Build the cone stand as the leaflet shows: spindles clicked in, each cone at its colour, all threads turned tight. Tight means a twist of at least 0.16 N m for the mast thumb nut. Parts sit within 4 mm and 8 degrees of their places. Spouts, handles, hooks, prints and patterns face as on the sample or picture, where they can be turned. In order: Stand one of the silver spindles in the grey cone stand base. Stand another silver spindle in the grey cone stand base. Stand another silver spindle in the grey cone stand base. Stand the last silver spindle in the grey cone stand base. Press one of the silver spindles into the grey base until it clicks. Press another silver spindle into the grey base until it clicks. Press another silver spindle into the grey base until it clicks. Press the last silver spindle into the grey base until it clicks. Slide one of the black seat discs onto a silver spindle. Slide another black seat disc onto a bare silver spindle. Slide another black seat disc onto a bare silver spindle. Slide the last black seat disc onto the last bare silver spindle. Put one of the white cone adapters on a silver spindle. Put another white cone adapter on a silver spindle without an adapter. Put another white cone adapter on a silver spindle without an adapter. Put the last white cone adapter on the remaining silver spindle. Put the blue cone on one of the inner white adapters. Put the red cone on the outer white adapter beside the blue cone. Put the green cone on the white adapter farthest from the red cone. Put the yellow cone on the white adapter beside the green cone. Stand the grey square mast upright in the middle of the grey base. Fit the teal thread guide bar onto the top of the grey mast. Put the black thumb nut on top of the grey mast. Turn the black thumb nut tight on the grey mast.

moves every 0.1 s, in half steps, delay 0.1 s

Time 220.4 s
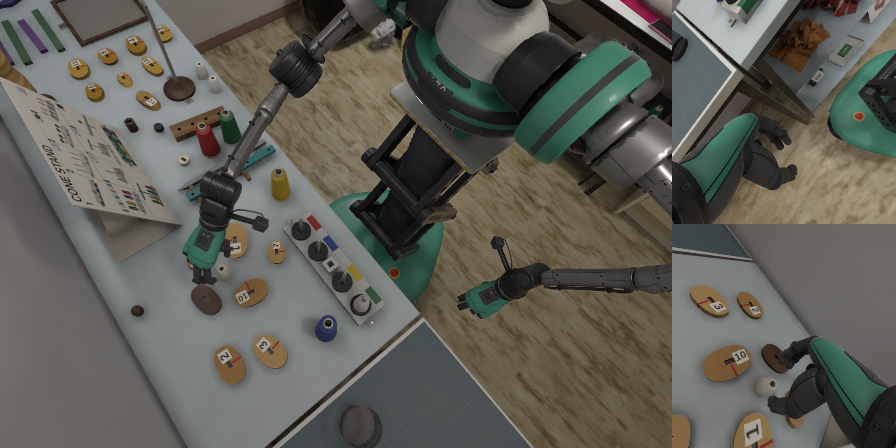C566 R443714316500600500453500412051t515513624i524580626m506580625r490541566l479539560e485659416 L611746308531594514586466538030t515476624i524431625m507431626r490460566l478461559e649616292

R501524506
R502546510
R502556510500500498500
R501542504
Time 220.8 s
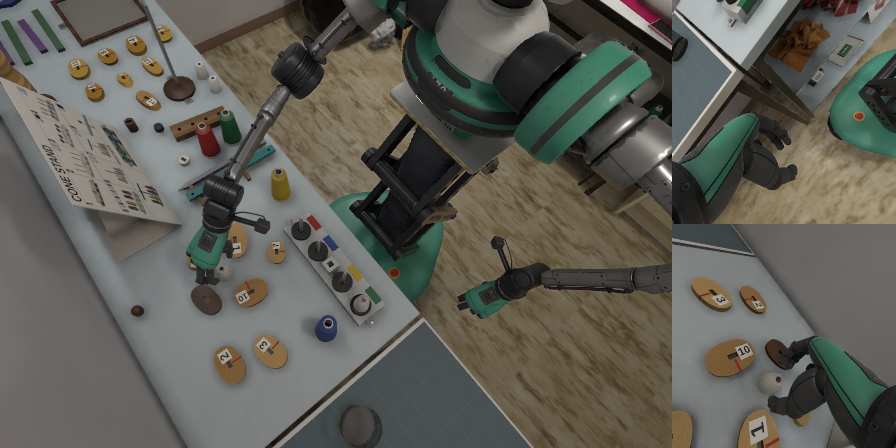C566 R443721318501600500453501411051t515513624i524580626m506580625r490541566l479539560e487661416 L611746308531594514586466538030t515476624i524431625m507431626r490460566l478461559e649616292

R500534502
R500526500
hold
R500504500
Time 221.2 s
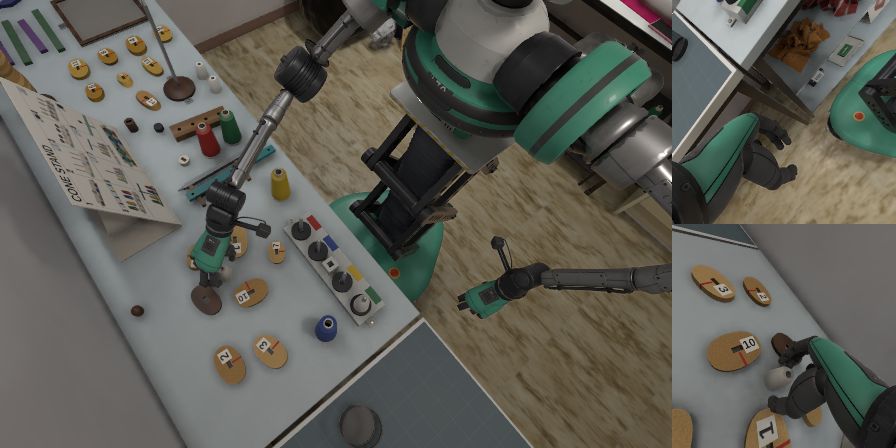C566 R443727318501600500453501411051t515513624i524580626m506580625r490541566l479539560e488662414 L611746308531594514586466538030t515476624i524431625m507431626r490460566l478461559e649616292

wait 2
Rt500505500i500495500m500495500
hold
Rt500505500i500495500
Rt500505500i500494500m500495500
